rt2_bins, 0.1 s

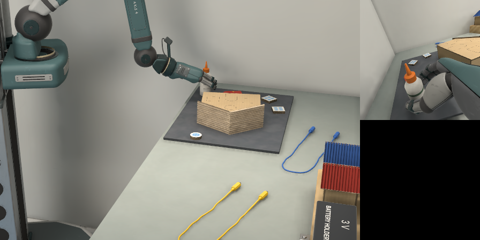R 618 10 59, 62 53 -58, 64 -77 -1, 52, tips 15 14 125, 21 80 125, 4 80 125. Base. Camera 265 -1900 762, 13 91 -40, 99 -13 1

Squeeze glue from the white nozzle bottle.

0 129 128 128 128 128 128 118 128 128 128 128 128 128 128 128 128 128 128 128
